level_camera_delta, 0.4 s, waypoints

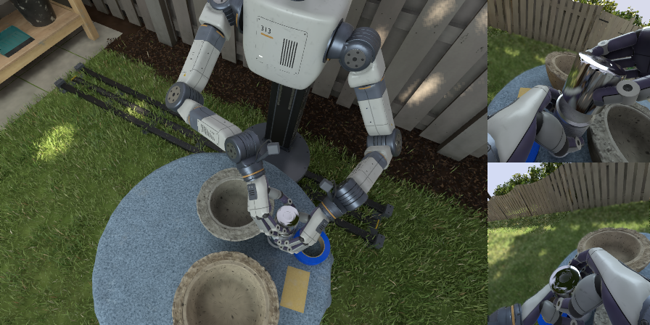R 119 687 223, 74 61 -27, -35 0 -94, 52, tips 17 13 125, 20 79 126, 4 81 126, -13 78 122, -28 74 109. L 118 796 223, -78 60 15, 19 0 98, 57, tips 16 -10 124, 20 -81 125, 3 -83 126, -13 -81 121, -28 -78 109. Base. Camera 898, 1 87 49, 100 -1 0

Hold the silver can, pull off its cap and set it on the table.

R499461500500500500485t500544486i500480496m501475493r501492499l500500500 L500500500500500500485t499456487i500522496m502521495r500506500l500500500 B500500500
